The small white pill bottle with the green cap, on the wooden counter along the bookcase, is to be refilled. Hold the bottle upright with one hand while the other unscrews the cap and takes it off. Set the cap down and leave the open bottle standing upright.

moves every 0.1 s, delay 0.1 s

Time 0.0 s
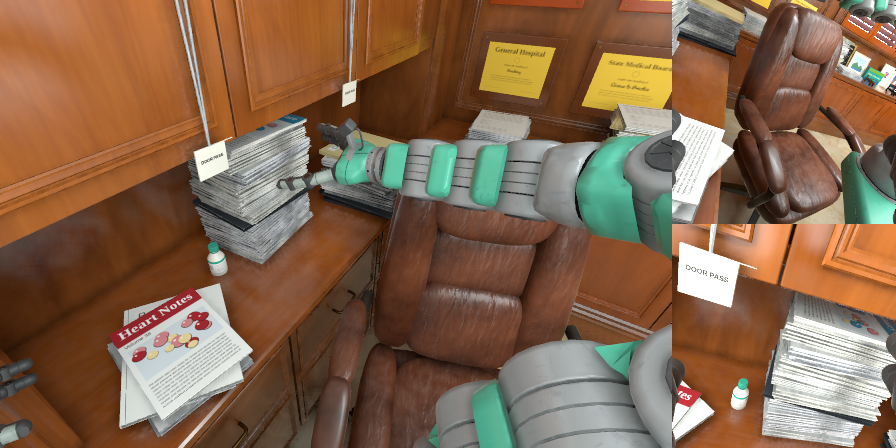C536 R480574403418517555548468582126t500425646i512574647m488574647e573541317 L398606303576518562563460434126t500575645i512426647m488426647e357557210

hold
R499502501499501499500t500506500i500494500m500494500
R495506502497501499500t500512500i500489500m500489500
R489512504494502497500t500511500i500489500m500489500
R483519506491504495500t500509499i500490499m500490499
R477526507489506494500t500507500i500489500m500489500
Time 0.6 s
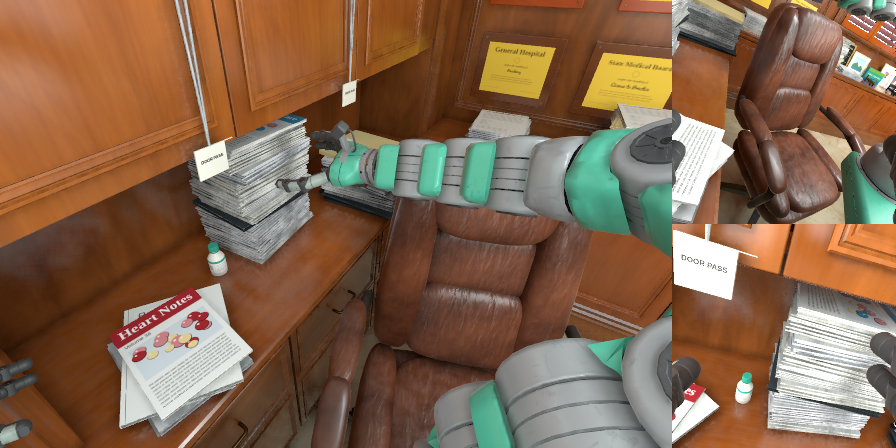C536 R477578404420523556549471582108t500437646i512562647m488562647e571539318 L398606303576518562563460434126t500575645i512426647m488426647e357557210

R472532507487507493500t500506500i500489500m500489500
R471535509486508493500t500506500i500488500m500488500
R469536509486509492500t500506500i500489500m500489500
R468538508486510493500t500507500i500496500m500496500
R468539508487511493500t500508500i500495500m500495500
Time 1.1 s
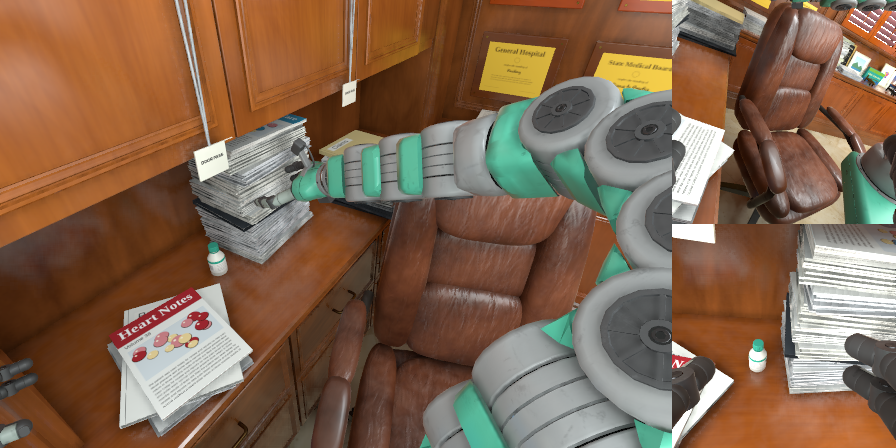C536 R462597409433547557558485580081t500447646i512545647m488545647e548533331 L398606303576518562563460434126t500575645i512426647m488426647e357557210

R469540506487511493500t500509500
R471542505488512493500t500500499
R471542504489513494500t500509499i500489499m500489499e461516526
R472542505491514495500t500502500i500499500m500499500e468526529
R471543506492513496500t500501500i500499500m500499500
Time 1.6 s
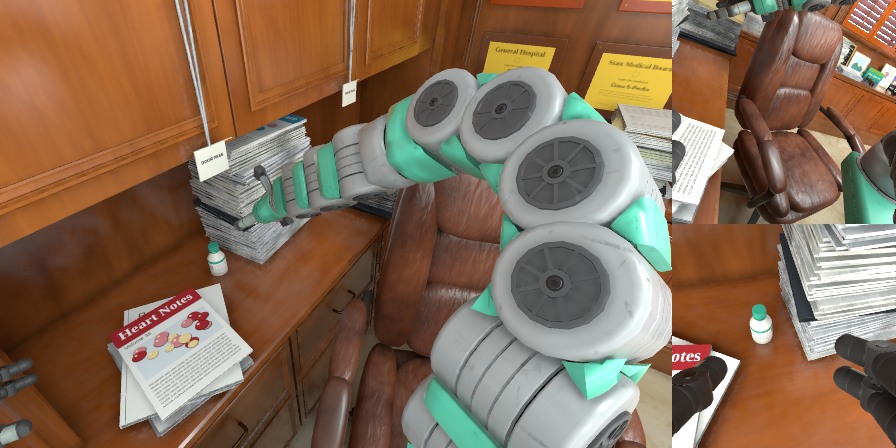C536 R447619412451565558573494569063t500457645i512538646m488538646e525537344 L398606303576518562563460434126t500575645i512426647m488426647e357557210

R469541508493513497500t500500501i500504500m500504500
R466540510495512497500t500501500
R463540512496512498500t500501500i500502500m500502500
R462539513498511500500
R462539513499511501500
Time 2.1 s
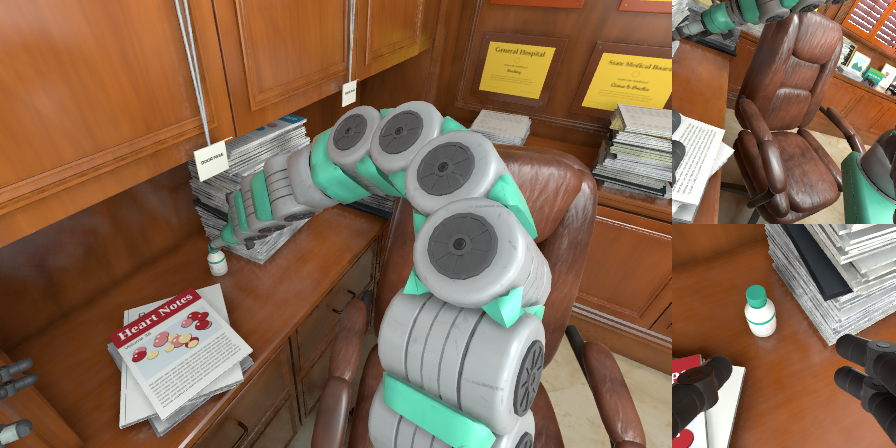C536 R432638417464572559584497554067t500457646i512541646m488541646e506549354 L398606303576518562563460434126t500575645i512426647m488426647e357557210

R465535512501510502500
R470531510501509502500
R478524509501507502500
R484516506501505501500
R491510502
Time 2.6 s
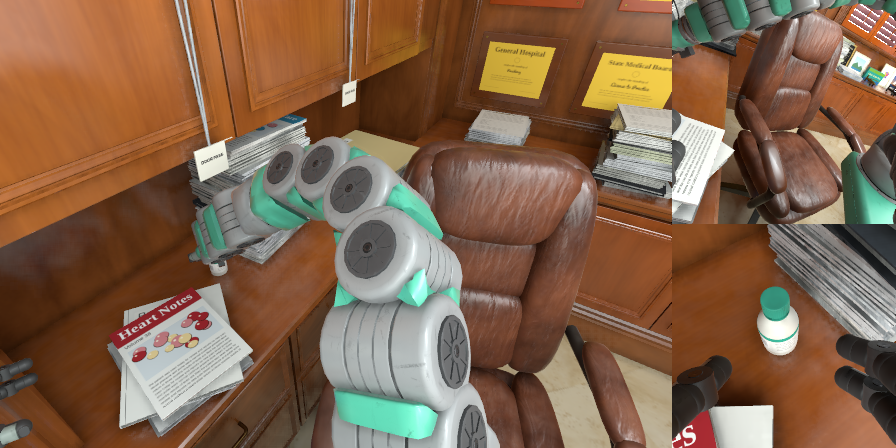C536 R416654423472571564591500541067t500457646i512541647m488541647e481564359 L398606303576518562563460434126t500575645i512426647m488426647e357557210

R497504501
R500500501501500501500
hold
hold
R500501501i500499500m500499500
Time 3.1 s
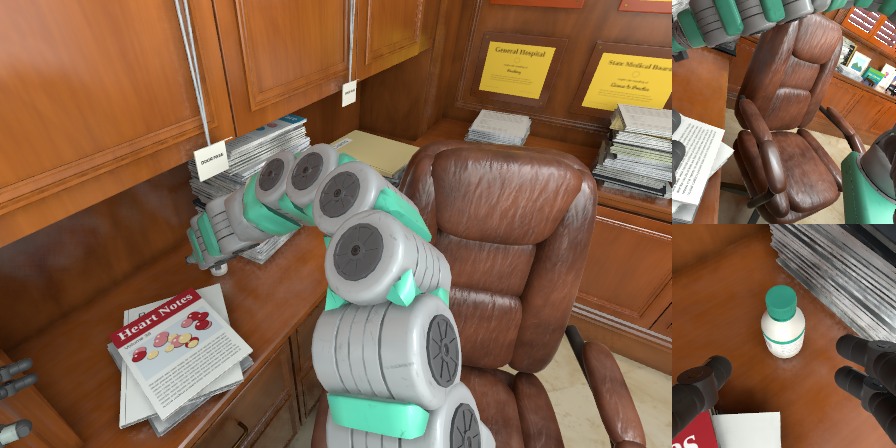C536 R415655423471571565592500540067t500457646i512541647m488541647e480566359 L398606303576518562563460434126t500575645i512426647m488426647e357557210

R498505504t500501500
R496509507t500505500i500496500m500496500
R493517513t500502500i500498500m500498500
R491523518t500503500i500498500m500498500
R490527520t500509498i500493499m500493499
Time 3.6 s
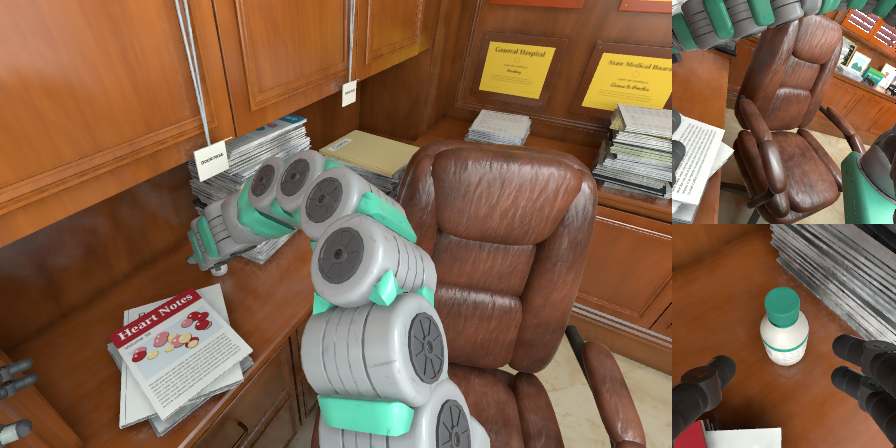C536 R413660427471571565592500540062t500460646i512539647m488539647e477569360 L398606303576518562563460434126t500575645i512426647m488426647e357557210

R490525519500500500500t500503500i500498500m500498500
R492521520t500499500
R492520517t500501501i500498501m500498501
R493514512t500508500i500492500m500492500
R497510509t500512500i500488500m500488500
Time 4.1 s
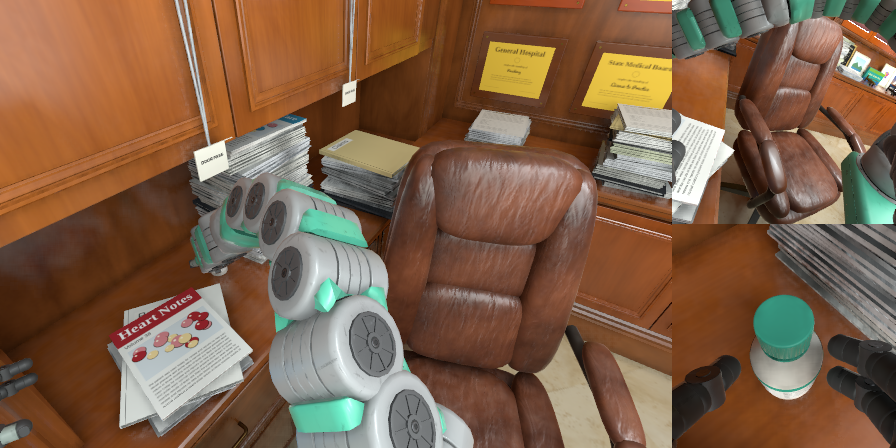C536 R408672437472571565592500540051t500466646i512534647m488534647e465579364 L398606303576518562563460434126t500575645i512426647m488426647e357557210

R498504504t500512500i500488500m500488500
Rt500502500m500496500
Rt500506498i500497499m500496499
Rt500512496i500493497m500492497
Rt500518494i500490496m500489496
R500501500t500516495m500488497
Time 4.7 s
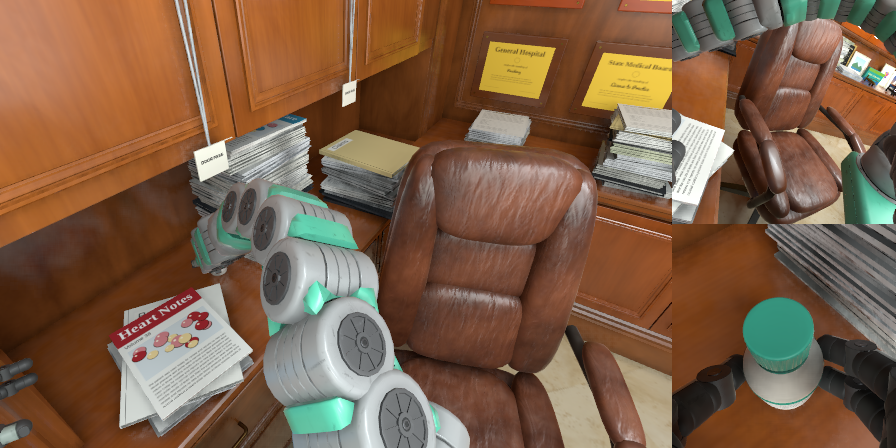C536 R408673438472571565592500540040t500471645i512528647m488529647e464580365 L398606303576518562563460434126t500575645i512426647m488426647e357557210

Rt500516495i500488497m500487497
Rt500516496
hold
R501500499
R502497498
R505494496 Lt500497500i500503500m500503500
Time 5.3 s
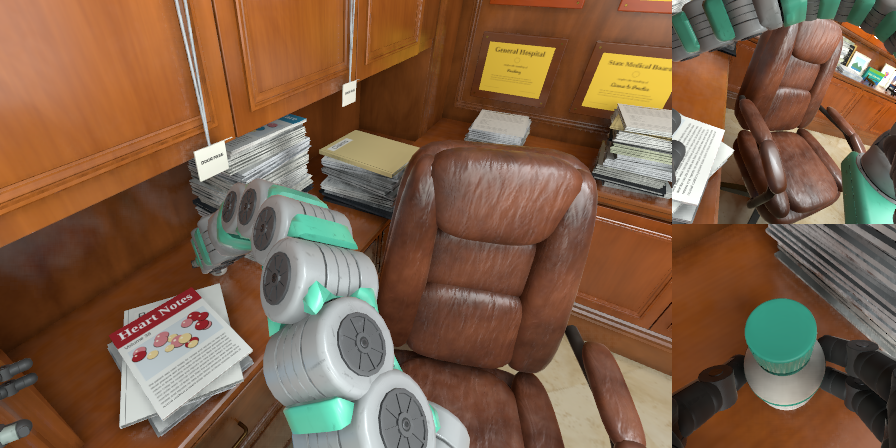C536 R408673438472571565592500540040t500471645i512528646m488529646e464580365 L398606303576518562563460434126t500575645i512426647m488426647e357557210

R513490491500499500500 L501500501t500492500i500509500m500509500
R522489486500497499500 L503501503499500501500t500488500i500512500m500512500
R531490480500496499500 L509505508497500503500t500489500i500511500m500511500
R538494476499495500500e558493504 L517508515494499505500t500492500i500511500m500511500
R544497476499494500500e564497505 L525513524491498507500t500494500i500511500m500511500
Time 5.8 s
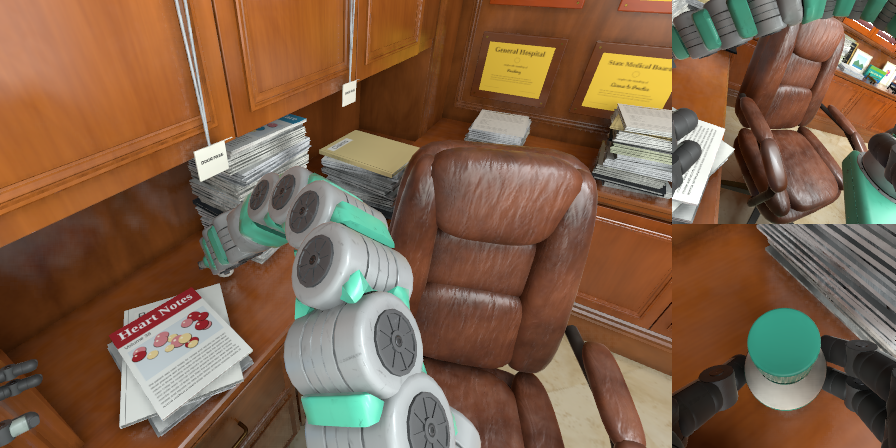C536 R418668431469571564590499544039t500472645i512527646m488529646e484577365 L400607305576521561564460435106t500562646i512439647m488439647e359554214

R547499480499493500500e567501504 L531516530489498508500t500495500i500511500m500511500
R549501487499492500500e567503505 L533519535488497510500t500494500i500504500m500504500
R552500496499491500500 L532520538488496511500t500493500i500504500m500504500
R555501504499491500500 L531520539489495511500t500498500i500501500m500501500
R555502507499490500500e557494505 L531520540489495511500t500497501i500507500m500507500
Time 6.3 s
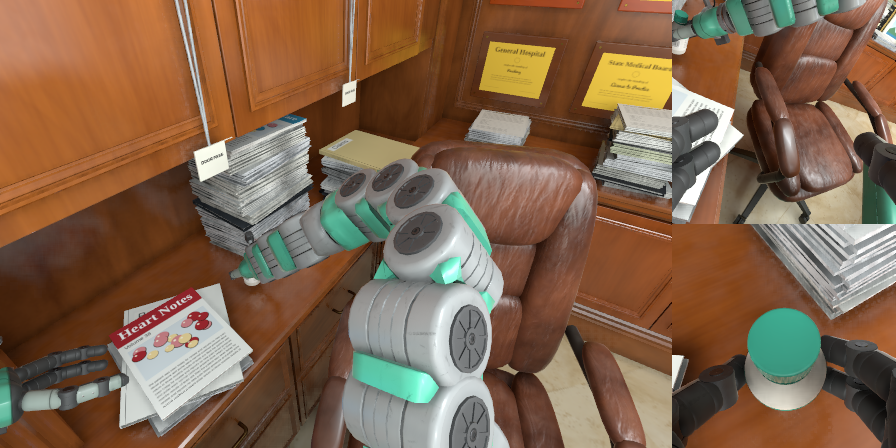C536 R439668424462570560584500554039t500472645i512527646m488529646e512578367 L414616320569542558572459444087t500554646i512450647m488450647e367546230

R556502509499490500500e552490504 L531520540490493511500t500501500i500501500m500501500
R556503508499489500500 L532521541492492511500t500497500
R553504507499490500500 L532522541494491511500t500488499i500507500m500507500
R548506506499491499500 L532522542495491511500t500498499i500499500m500499500
R537508504499493499500 L532522541496490511500t500496500i500503500m500503500
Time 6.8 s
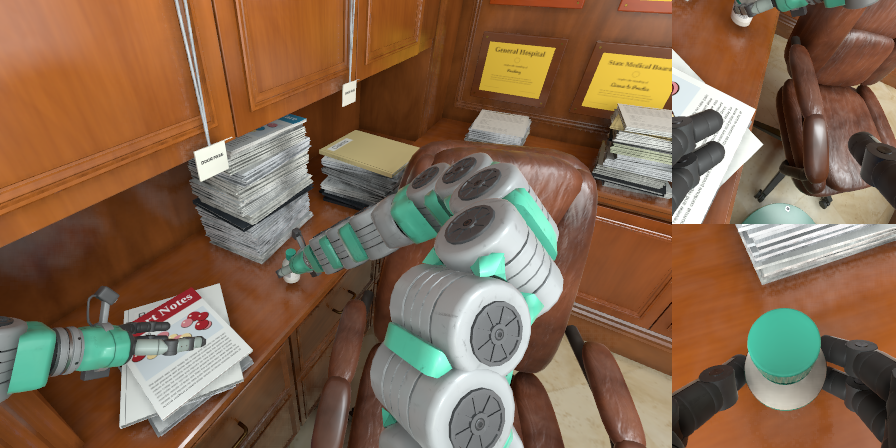C536 R469669427451570552573500569039t500472645i512527646m488529646e544576368 L431628343551565556586467460074t500547646i512455647m488455647e386539262

R526510502499494500500 L532522540498489510500t500503500i500496500m500496500
R516510501 L532523540500488510500
R507508500500498500500t500512497i500492498m500490498 L532523540502488510500
R503505500t500504499i500497499m500496499 L532523540504489510500
Rt500499500i500501500m500501500 L532523540506489509500
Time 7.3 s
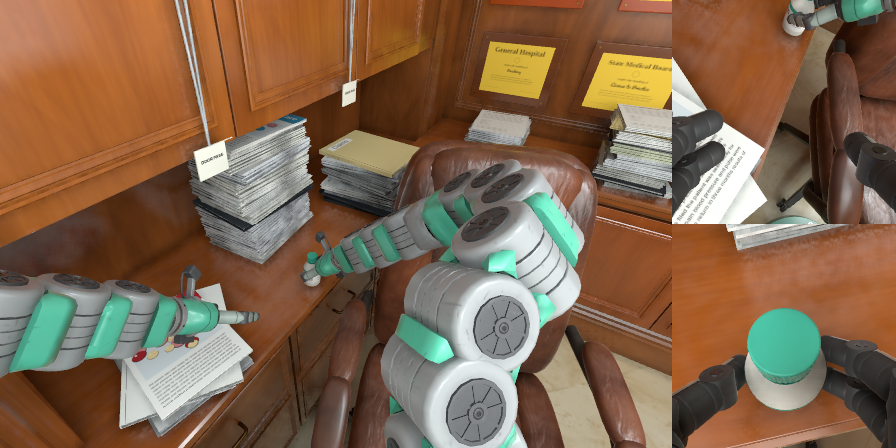C536 R478673428448571548567500574039t500472645i512528646m488529646e551579368 L445639362531573561595480476079t500548646i512453647m488453647e402542282

Rt500499500i500501500m500501500 L531523540507489508500
Rt500499500i500502500m500502500 L530523540508490507500
R500500501499501500500t500498500i500502500m500502500 L530523540510492506500
R500496500498501499500t500494500i500506500m500506500 L530526540511493505500
R501487500496503497500t500490500i500509500m500509500 L529525540513495504500e530550533
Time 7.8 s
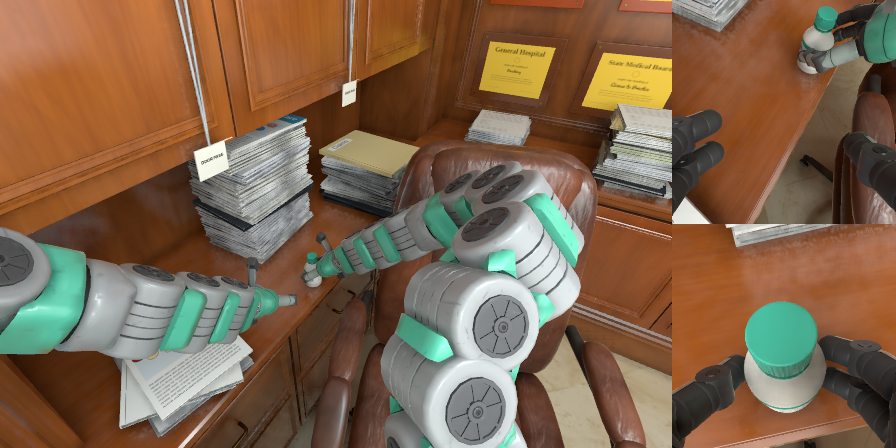C536 R478673428448571547568500574045t500469645i512530646m488532646e550578368 L462651385510567574599495490079t500549646i512452647m488452647e421564306

R501480499494504495500t500498500i500502500m500501500 L528525540513496503500e536544531
R501476499493505494500m500497500 L523521533512498501500e533535525
R500475500492505494500m500496500 L518517526510499500500e528527520
R500475500491506494500 L514513522509500500500e521524515
R500479501490506493500e444462493 L512511517507500500500
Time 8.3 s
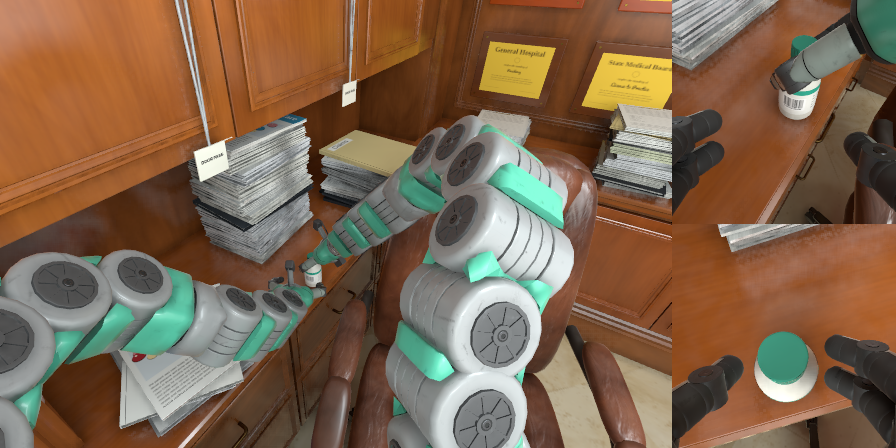C536 R479664427457580543573502569052t500465645i512534646m488534647e534558368 L473660402505553584600499494079t500549646i512452647m488452647e434577317

R499483500490506493500e446472493 L508509511505500500500
R498486501489507492500e446480494 L505505507504500500500
R498487503488508491500e447488496
R497488503486509490500e450495498
R497488504486509490500e457501502 L499500501
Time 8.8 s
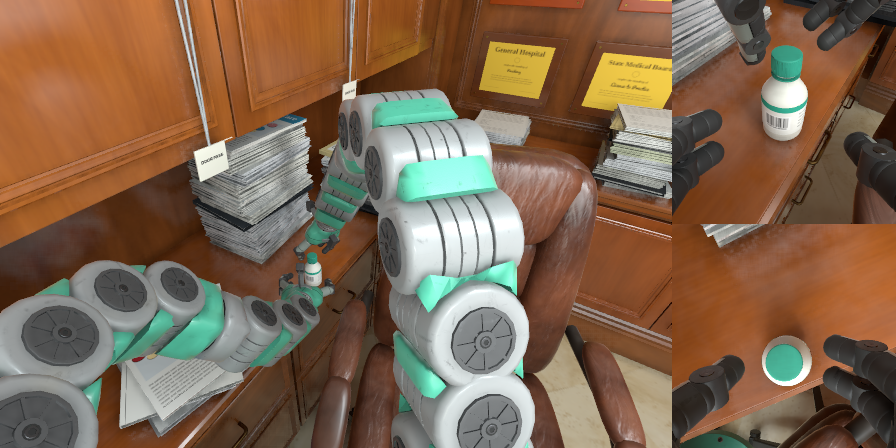C536 R479654428476592530582503557051t500465645i512533646m488533647e501544364 L477664408505546589600500494079t500549646i512452647m488452647e439585320

R497490502486509490500
R498490502488508491500
R498491502490507493500
R499494502493505495500
R500497501496503498500
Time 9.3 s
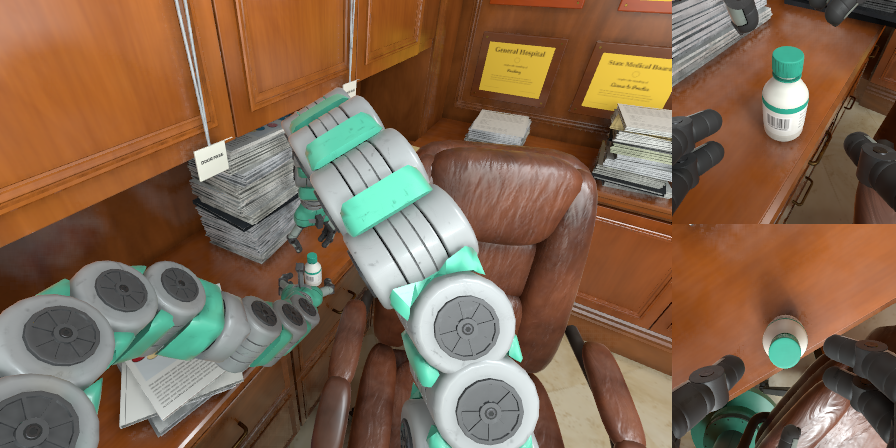C536 R478649428494599512590500544051t500465645i512533646m488533647e490547367 L477664408505546589600500494079t500549646i512452647m488452647e439585320

R500499501498501499500 L499500500
R500500500499500500500
hold
hold
R500500500
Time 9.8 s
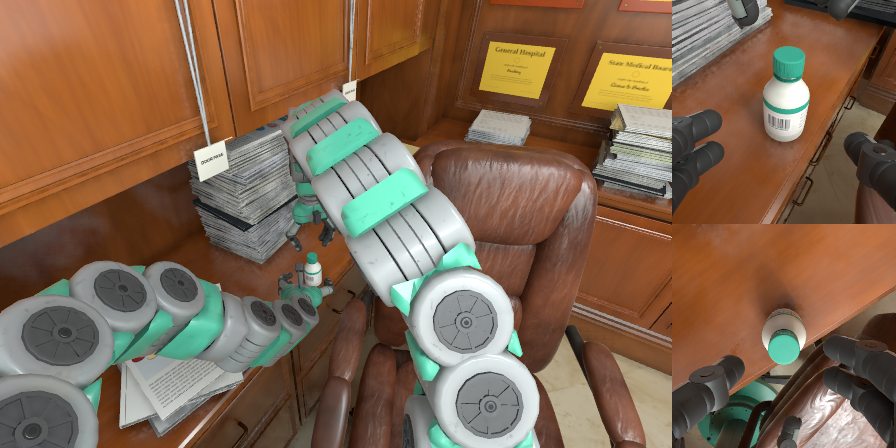C536 R478649429496599509590500543051t500465645i512533646m488533647e490548368 L477664408505546589600500494079t500549646i512452647m488452647e439585320

Rt500503500i500498500m500497500 L500501501t500497500i500502500m500502500
R500500500500503500500t500505500i500495500m500495500 L500504504501500500500t500495500i500504500m500504500
R500500500499506500500t500505500m500495500 L501508508503500500500e508507507
R500500500499512500500t500504500i500495500m500496500 L502514515505500500500i500504500m500504500e514515512
R500499500498516500500t500507498i500496499m500495499 L503519521507500500500i500504500m500504500e516525514
R500499500498518500500t500502500i500498500m500498500 L503519525508500499500t500501500i500500499m500500499e516530513
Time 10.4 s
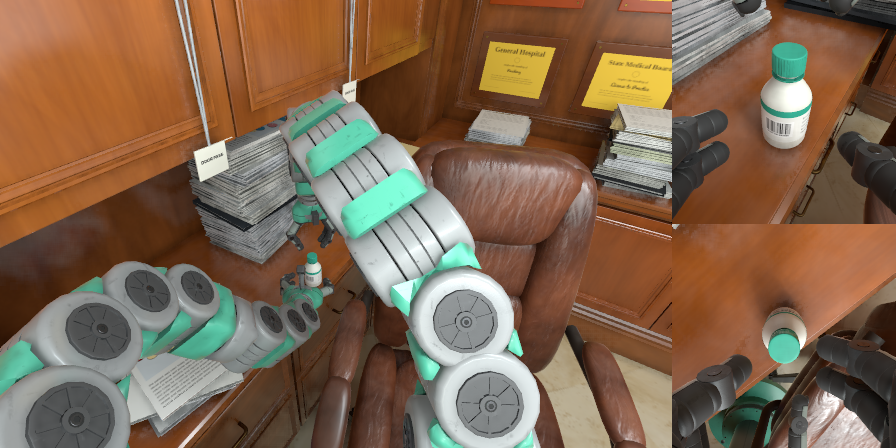C536 R478649428497600508596500529038t500472645i512528646m488528646e489548368 L477669414505540591600500494070t500544646i512457647m488457647e444591325

R500499501498519500500t500505499i500496499m500496499 L503519524508500499500t500493499i500505499m500505499
R499499501498520501500t500498501i500500501m500501501 L502514524507500500500t500498500i500501500m500501500
R500499500498520501500 L503513520505500500500t500495499i500505500m500505500
R501500499498520500500 L502509516504500500500t500487498i500512499m500512499
R500500499497520500500 L501506510t500495500i500505500m500505500
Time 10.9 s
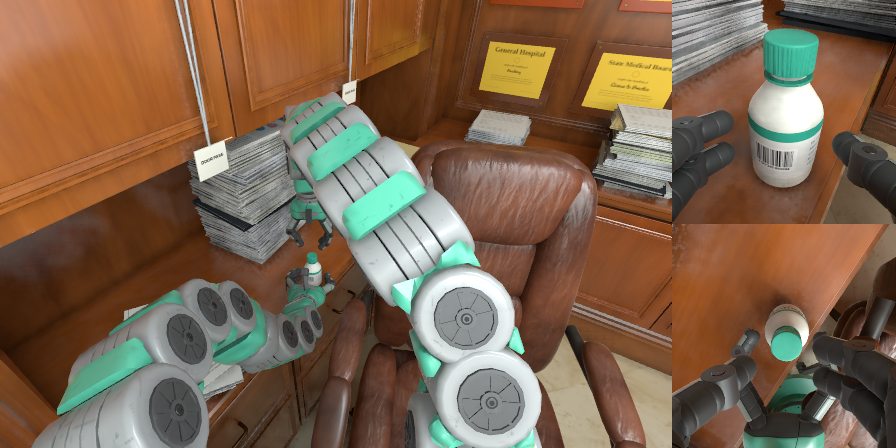C536 R478648429499600506600502498037t500473645i512527647m488527647e489549369 L478676425506531595600500494062t500539645i512461646m488461646e451602329

R500499500497520500500 L501504504501500500500t500493500i500507500m500507500
R500499500498519500500 Lt500492501i500509501m500509501
R499499500498518500500 L500499501t500489501i500511501m500511501
R500499500498518500500 Lt500499500i500501500m500504500
R500500500498514500500 Lt500489497i500507498m500507498
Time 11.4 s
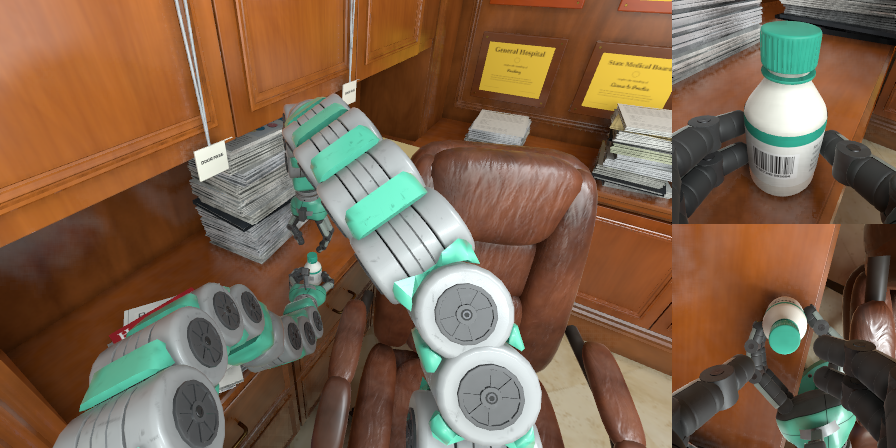C536 R478648428500600502593501464038t500472646i512527647m488527647e490550371 L478677427506529595600500494043t500530647i512470648m488471648e454604330

R501501500499509500500 Lt500478492i500515495m500514495
Lt500472489i500520494m500519494
R500500500 Li500520494m500519494
Lt500472489i500522493m500521493
Lt500473490
hold
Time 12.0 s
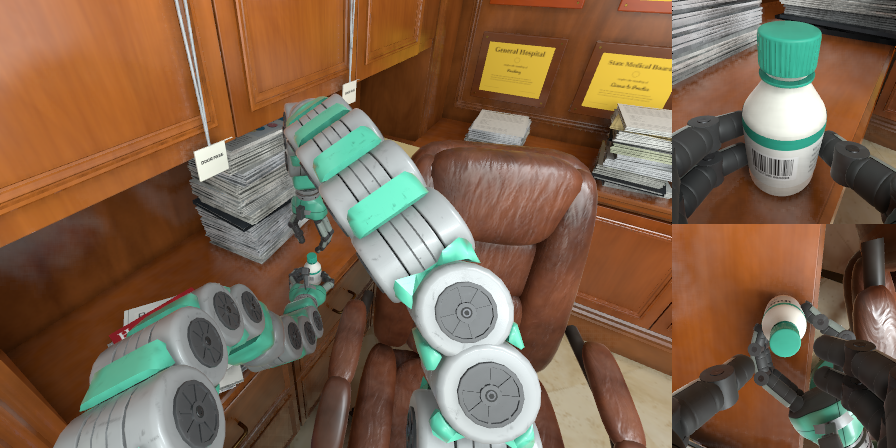C536 R478648428500600500589500454038t500472646i512527647m488527647e490551372 L478677427506529595600500494040t500528645i512471647m488471646e454604330

R500500500500501500500
hold
hold
R500502500500502500500
R500504500500505500500
R500507500500510500500
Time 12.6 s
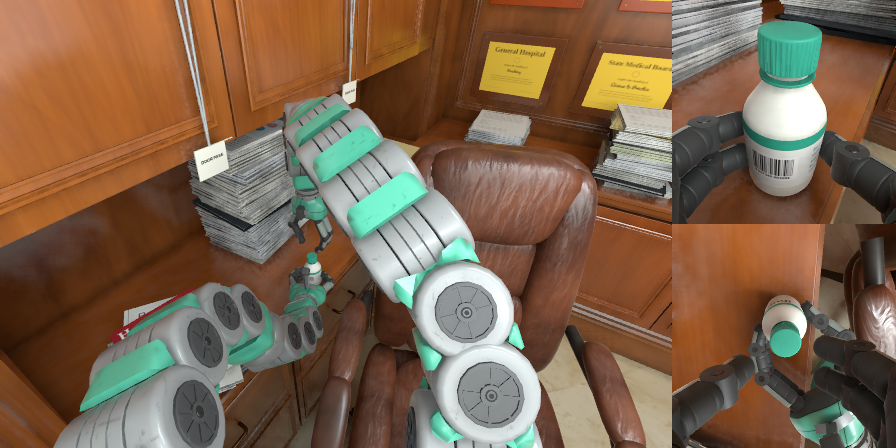C536 R478648428500600501587500451038t500472646i512527647m488527647e490551372 L478677427506529595600500494040t500529645i512471646m488471646e454604330

R501509500500515500500
R501510500499517501500
R500511501500518501500
R500512501500518500500
R499512501500518500500
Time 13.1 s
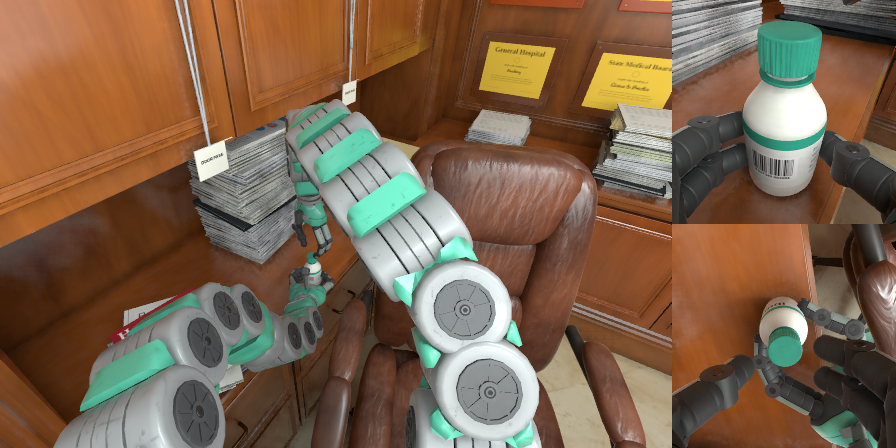C536 R478653428499600500571500429038t500472646i512527647m488527647e490554374 L478677427506529595600500494040t500529645i512471646m488471646e454604330

R500513501500518500500
R500512500500517500500t500503500i500497500m500496500
R500509500500513500500t500509500i500491500m500491500
R499506500500508500500t500512500i500487500m500487500
Rt500512500i500487500m500487500
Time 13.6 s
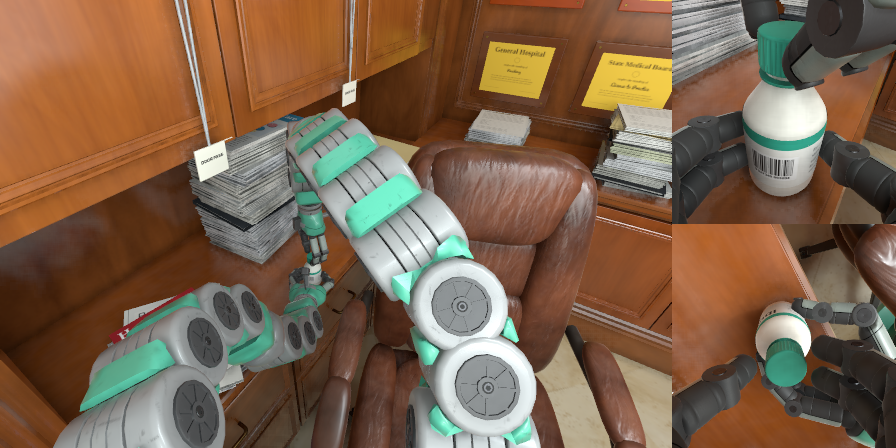C536 R478659429499600499550500413032t500475646i512524647m488524647e490557376 L478677427506529595600500494040t500529645i512471646m488471646e454604330

R500501500t500504499i500496499m500496499
Rt500512494i500492496m500490495
Rt500522488i500485492m500483491
Rt500525487i500482492m500480491
Rt500525487i500481492m500479491
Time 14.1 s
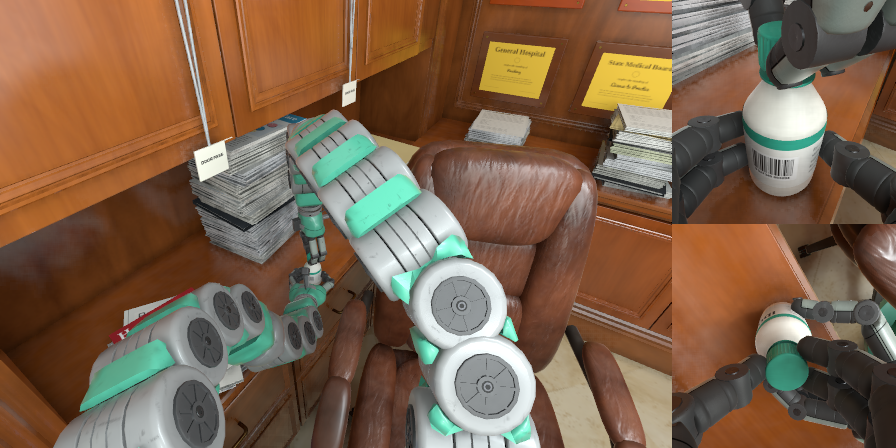C536 R478660429499600499547500412017t500482645i512516646m488517646e490557376 L478677427506529595600500494040t500529645i512471646m488471646e454604330

Rt500524488
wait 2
R500501500501498500500
R500502500501494500500
R500501500500488500500
R500501500500482500500
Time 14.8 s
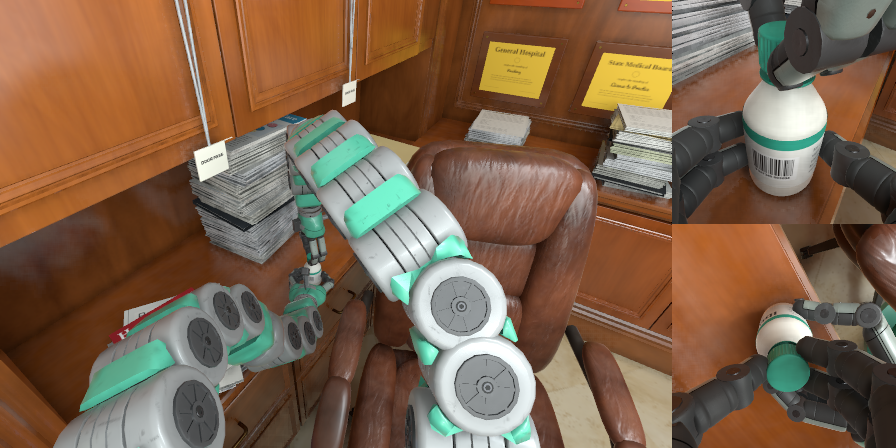C536 R478660429499600500552501415016t500483644i512516646m488517646e490557376 L478677427506529595600500494040t500529645i512471646m488472646e454604330

R500501500500480500500
R499501499500479500500
R499501499500479500500
R500501499500480500500
R500501500500486500500 L501500500
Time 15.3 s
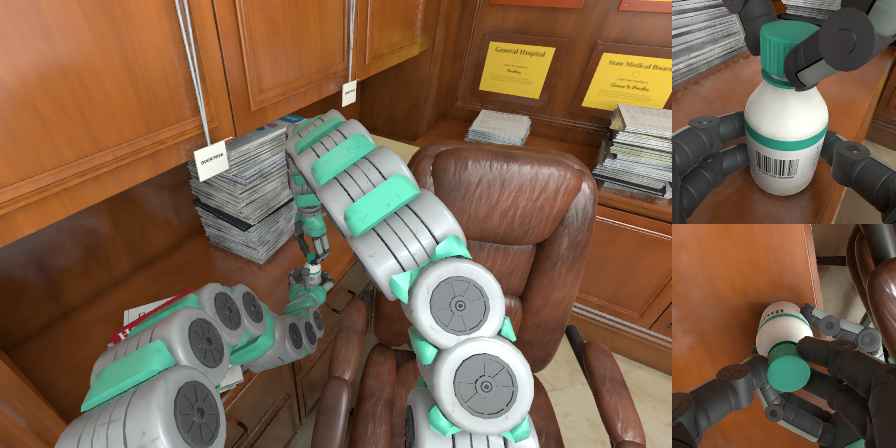C536 R478660428500600500578500438016t500483644i512516646m488517646e490557376 L478677427505529595600500495040t500529645i512472646m488472646e454604330

R500501500
hold
hold
R500501500500488500500
R500501499500476500500
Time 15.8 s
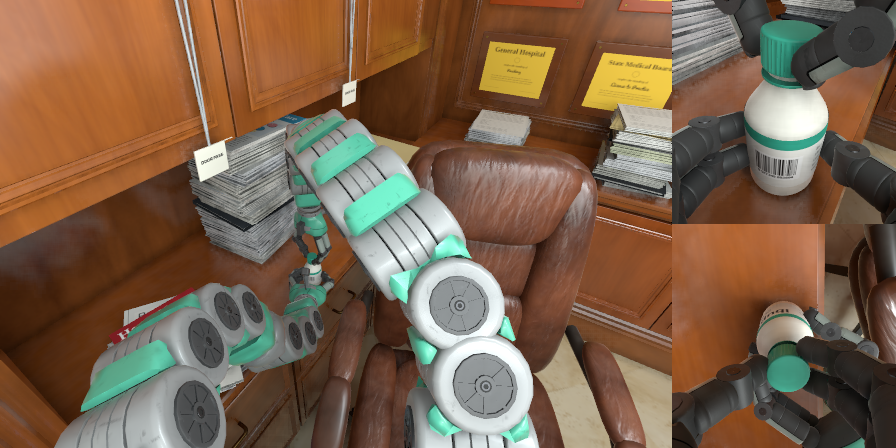C536 R478660428500600500583500445016t500483644i512516646m488517646e490557376 L478677427505529595600500495040t500529645i512472646m488472646e454604330

R500501499500465501500e500502498
R500500499500458501500e500502498
R500500499500452500500e500501499
R499500499500449500500
R500499499500447501500
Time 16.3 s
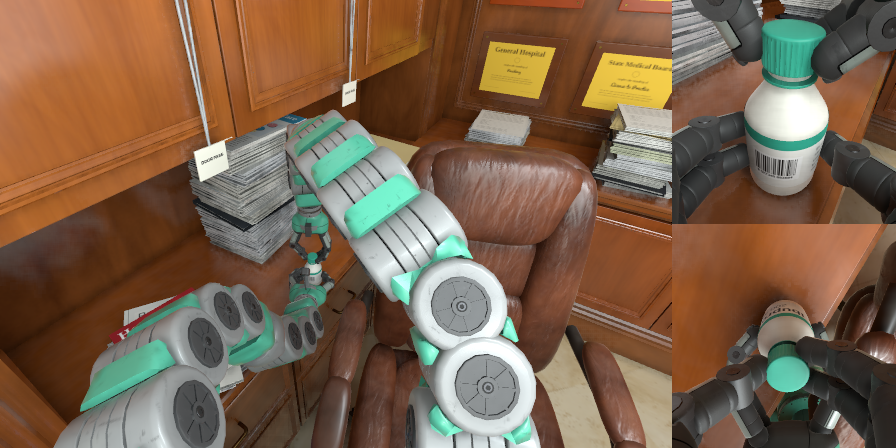C536 R478660428500600500600500503016t500483644i512515646m488517646e489557375 L478677427506529595600500494040t500529645i512472646m488472646e454604330

R500499499500447501500
R501499500500446500500
R501499500500446500500
R501499499500447501500
R501499499500447501500
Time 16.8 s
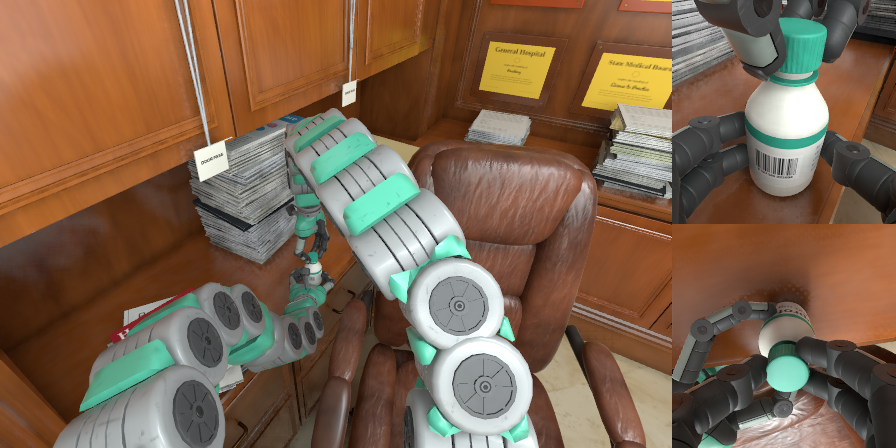C536 R478660428500600500555500583016t500483644i512515646m488517646e489556376 L478677427506529595600501494040t500529645i512472646m488472646e454604330

R501499500500447500500
R501499500500447500500
R501499500500447500500e501501500
R501499500500446500500
R501499501500446500500
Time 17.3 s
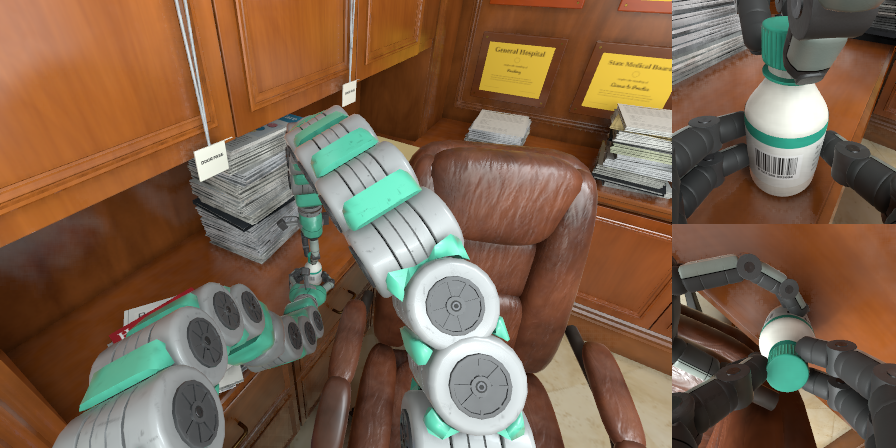C536 R479659428500600500457500590016t500483644i512515646m488517646e490556375 L478677427506530595600500494040t500529645i512472646m488472646e454604330

R500499501499447500500
R500499501499447500500 Lt500472489i500520495m500519495
R500499500500447500500
R501498501500446500500
R500498501500447500500
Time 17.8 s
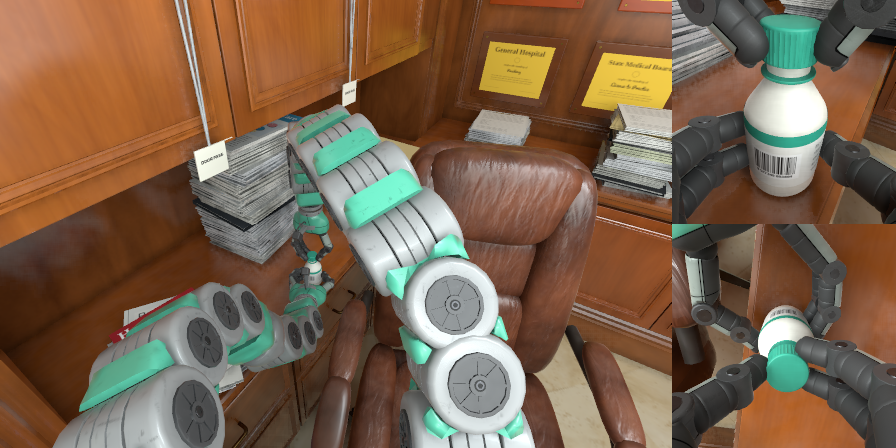C536 R479659428499600500403500526016t500483644i512515646m488517646e490555376 L478677427506530595600500494040t500529645i512471646m488472646e454604330

R500499501500447500500
R499499501501447500500
R499499501501446500500
R499498501500448499500
R499498500500455499500 Li500522493m500521494
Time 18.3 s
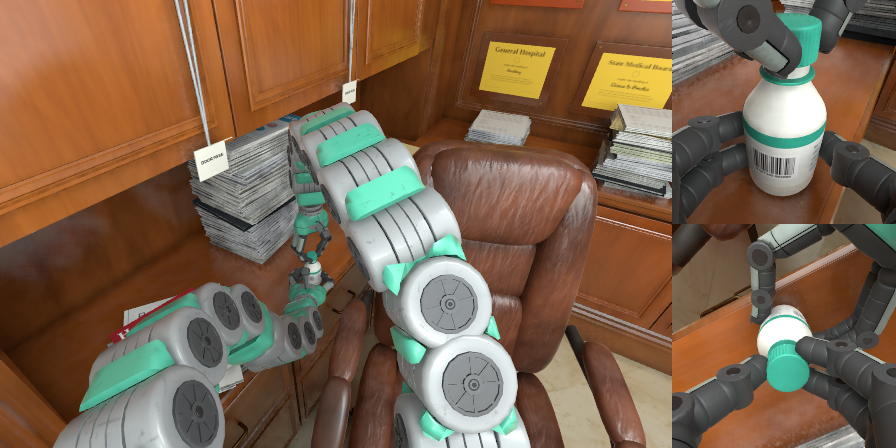C536 R479659429499600500429499430016t500483644i512515646m488517646e491554378 L478677427506530595600500494040t500528645i512471647m488472646e454604330

R499498500500464500500
R500497500500473500500
R500496500500481500500
R500497501500489500500
hold
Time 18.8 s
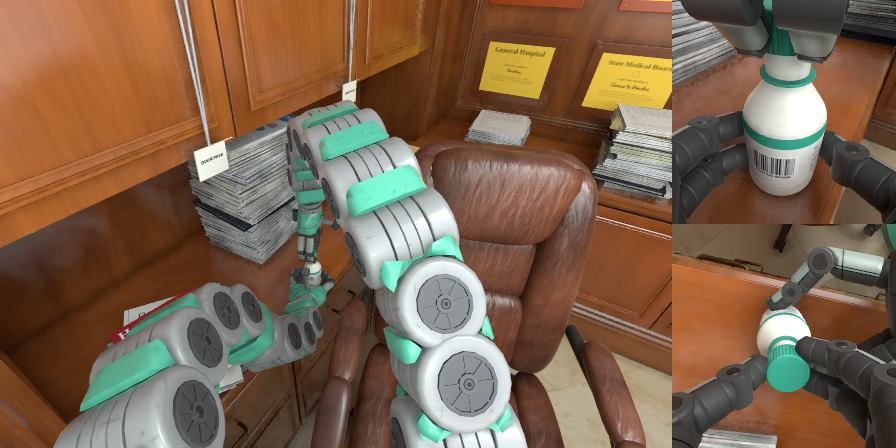C536 R478658429500600500472500404016t500483644i512515646m488517646e492552378 L478677427506529595600500494040t500528645i512471646m488472646e454604330

hold
hold
R500497500
R501494501i500483493m500478491
R505491506500502500500
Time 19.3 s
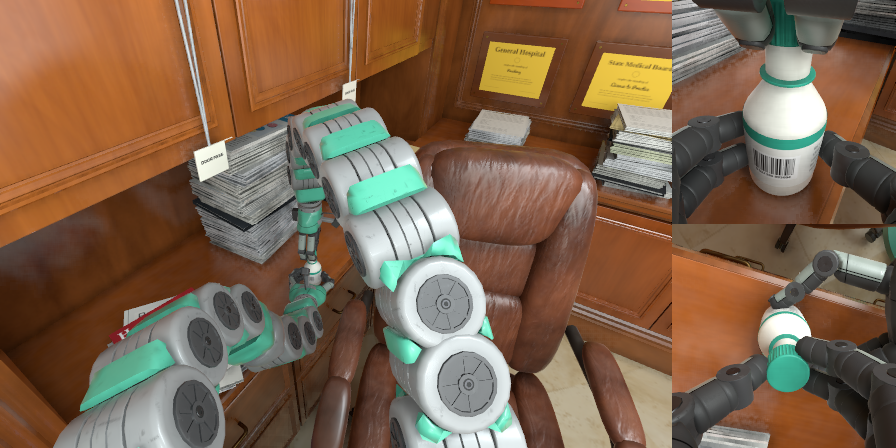C536 R478656429500600500476500403016t500483644i512515646m488517646e492552378 L478677427506529595600500494040t500528645i512471646m488472646e454604330

R509492513500504500500
R516496522500506500500
R522503529500508500500
R522511532500509500500
R520518528500509500500
